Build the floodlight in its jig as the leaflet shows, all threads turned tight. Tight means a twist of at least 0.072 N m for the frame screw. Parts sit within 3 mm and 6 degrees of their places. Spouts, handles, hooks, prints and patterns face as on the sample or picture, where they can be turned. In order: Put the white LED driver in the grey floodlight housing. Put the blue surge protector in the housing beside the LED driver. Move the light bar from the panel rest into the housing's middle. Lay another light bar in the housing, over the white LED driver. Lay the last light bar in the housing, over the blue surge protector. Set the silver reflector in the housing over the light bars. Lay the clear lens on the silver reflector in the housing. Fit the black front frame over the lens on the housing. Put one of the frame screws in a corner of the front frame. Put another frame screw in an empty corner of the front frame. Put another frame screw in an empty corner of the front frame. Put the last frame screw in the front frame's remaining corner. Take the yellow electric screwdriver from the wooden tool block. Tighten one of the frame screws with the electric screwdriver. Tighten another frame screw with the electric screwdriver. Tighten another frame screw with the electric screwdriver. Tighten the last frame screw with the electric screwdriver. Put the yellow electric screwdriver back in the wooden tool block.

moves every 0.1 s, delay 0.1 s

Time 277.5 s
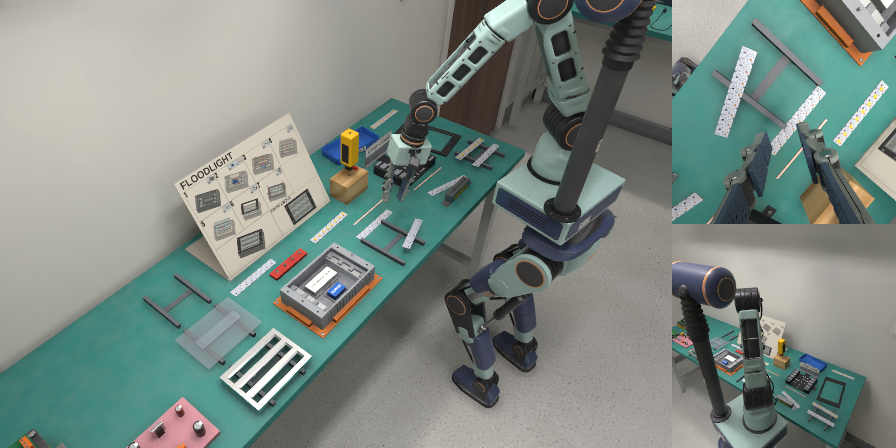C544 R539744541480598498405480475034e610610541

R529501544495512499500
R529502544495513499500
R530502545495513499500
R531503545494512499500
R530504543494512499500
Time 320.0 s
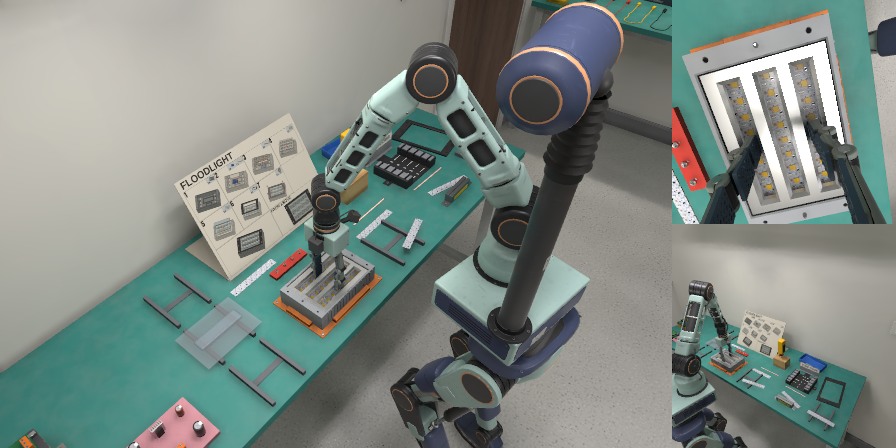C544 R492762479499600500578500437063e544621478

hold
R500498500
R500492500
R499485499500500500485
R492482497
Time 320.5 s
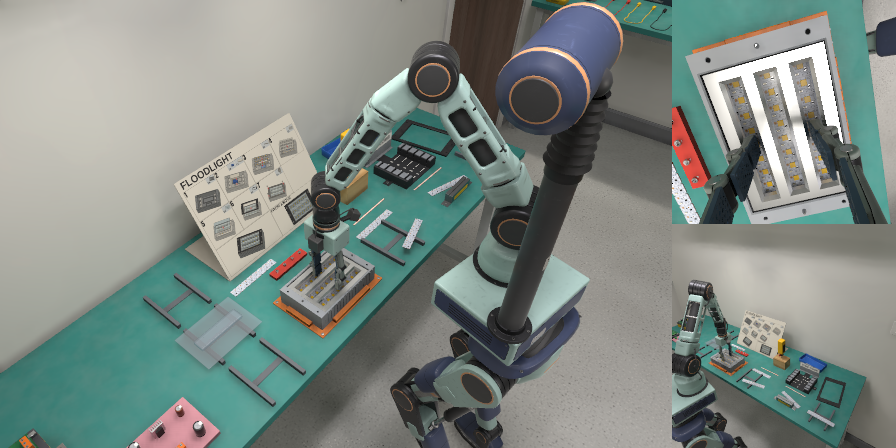C544 R492760479499600500578500437059e545620478

R483482493
R470484488
R460485483
R455489480
R454494480
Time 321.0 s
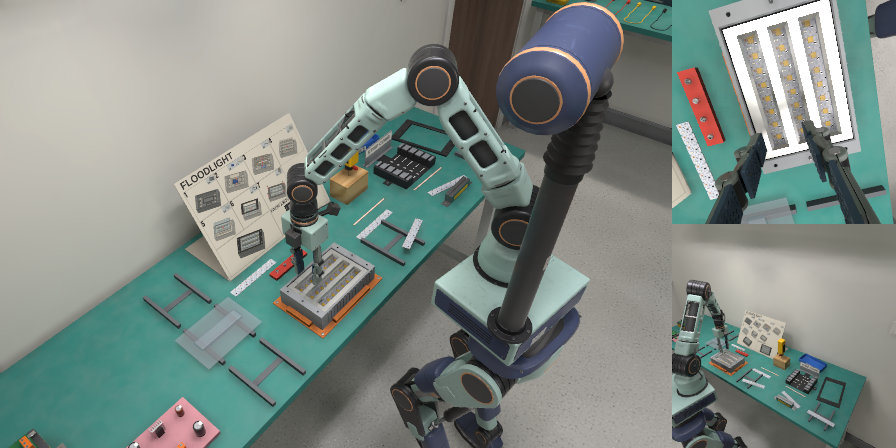C544 R475750471500600500578500437046e541622475

R453499479e471521487
R453503478501500500500e470525486
R454507477e469529487
R455510478
R455512477
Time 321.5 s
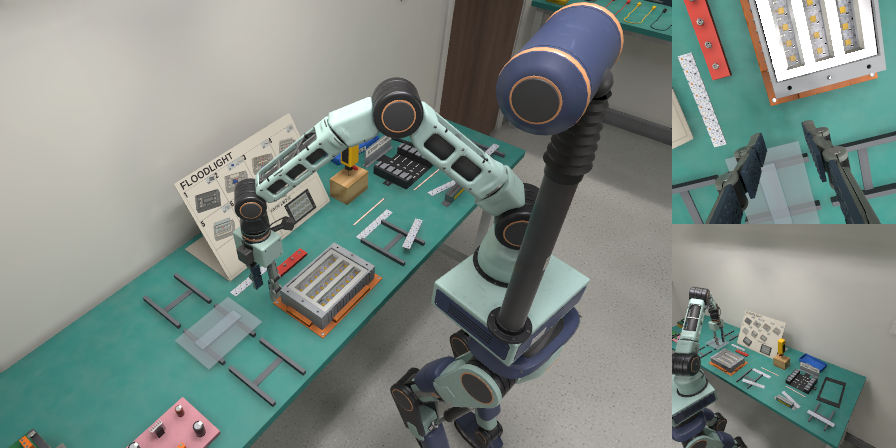C544 R453752460501600501578500437046e528633469

R455514476
R457513476
R460511478
R467507483
R476505488
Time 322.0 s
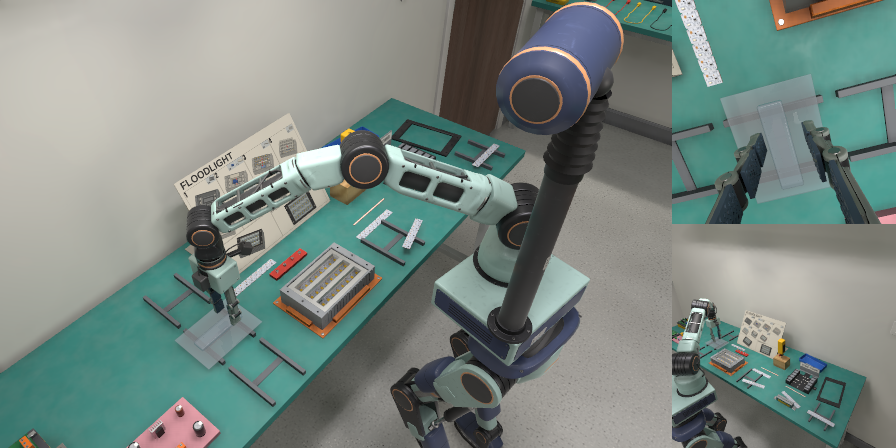C544 R429759446501600501578500437046e511660459

R487501494
hold
hold
hold
R500508500
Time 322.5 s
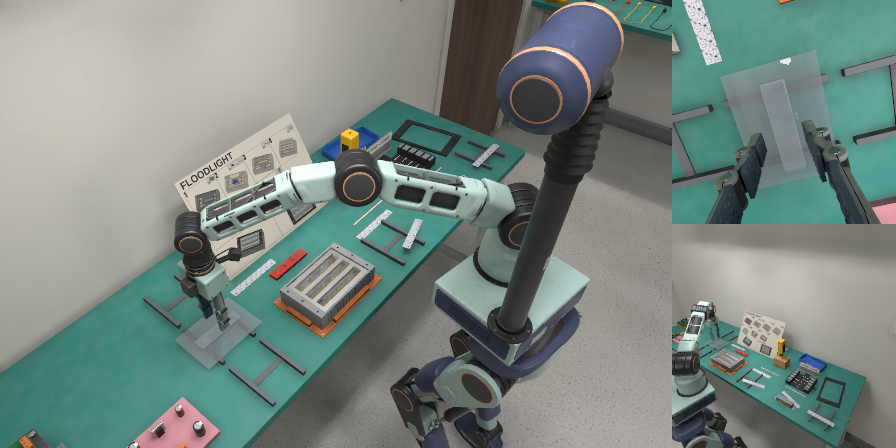C544 R426759445500600501578500437046e509664457

R500515499499501501500
R500518499
R499515500
R500511500
R500508500
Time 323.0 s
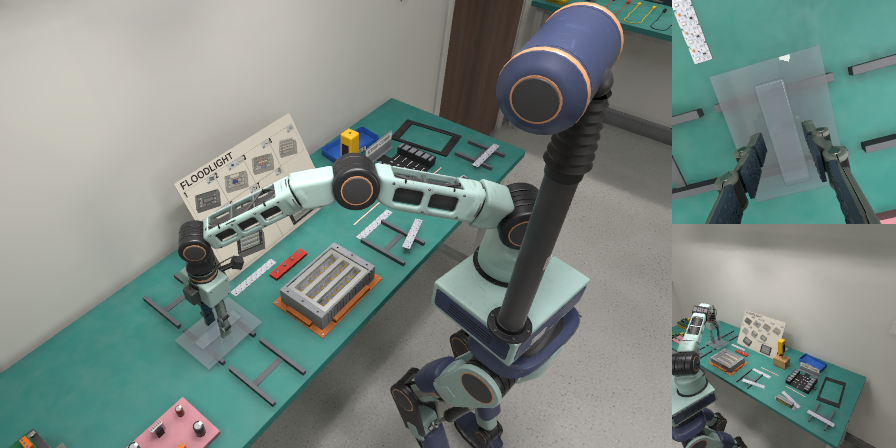C544 R426767444499600500577500436046e508668457

hold
hold
R500500500500500500460
R500500500500500500460
R500500500500500500460
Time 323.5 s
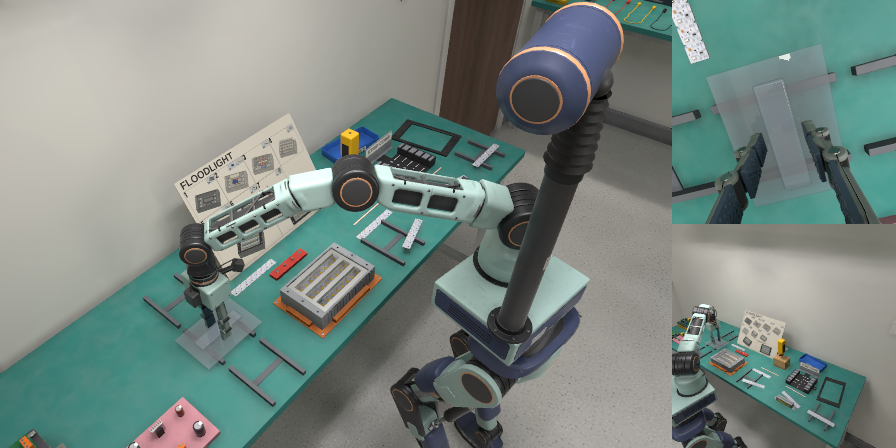C544 R426768444499600500577500436038e508668457

R500500500500500500462
hold
hold
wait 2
R500496500
R501490501
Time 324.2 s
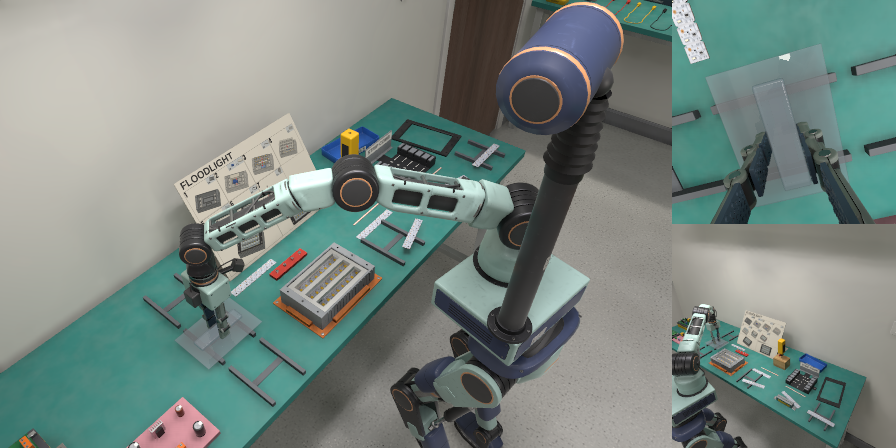C544 R426768444499600500577500436033e508668457

R508479504
R516470508
R527465514
R536468518
R543473520500500499500
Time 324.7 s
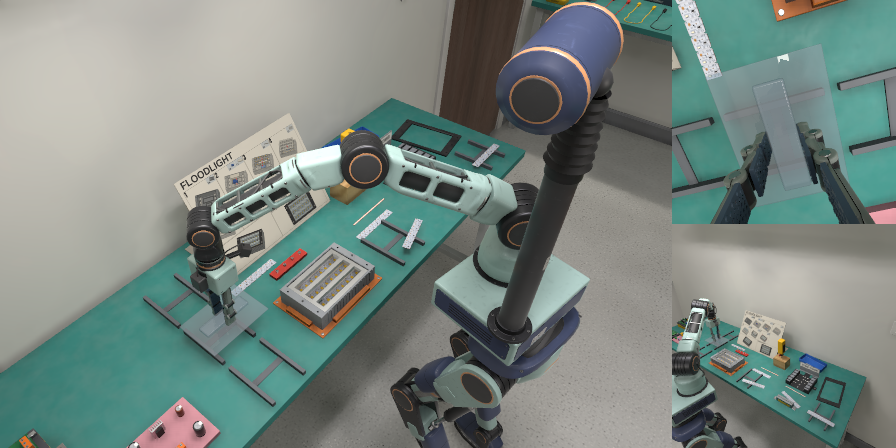C544 R434755449498600500577501436033e517647463

R546477521
R548483522
R549489522
R550495523
R549500523500500498500
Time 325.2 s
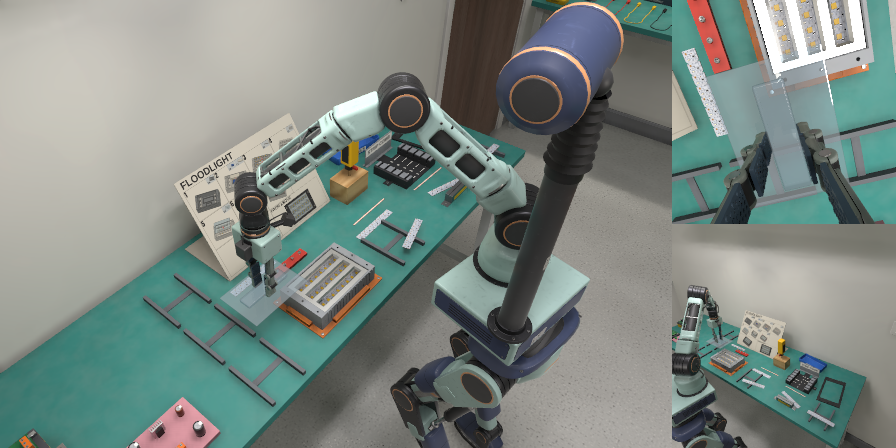C544 R457745460498600500577501436033e532628469

R549505523
R548509523
R546514523
R542517523
R530518518
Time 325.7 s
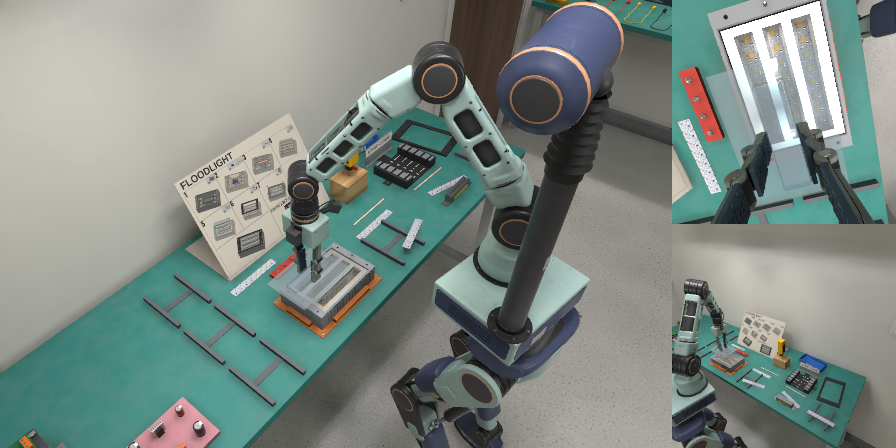C544 R485750474499600500577500436033e548617476

R519516512
R509509505
R503503502
hold
hold
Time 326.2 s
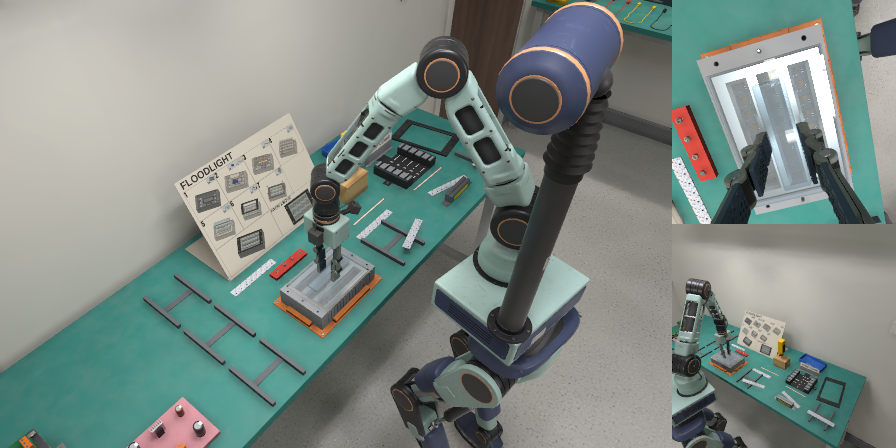C544 R493756479500600500577500436033e548617477

R499502499
R499505499
R499507500
R499507500
hold
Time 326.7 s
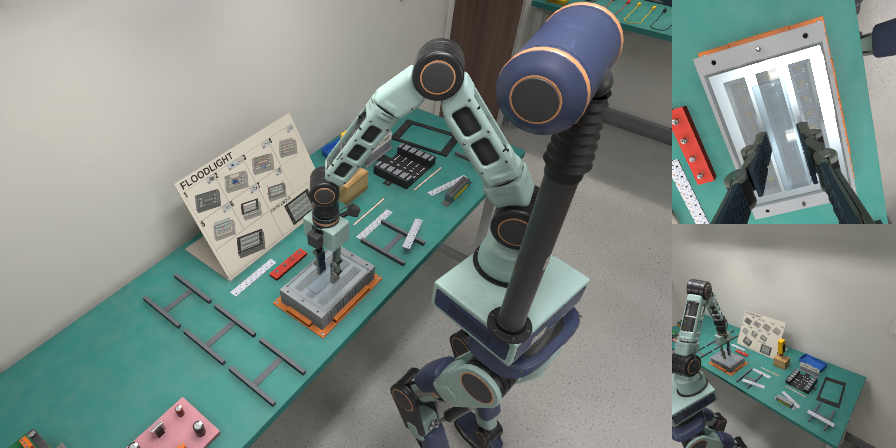C544 R492758479500600500577500436033e546618478

hold
hold
hold
R500500500500500500511
hold
hold
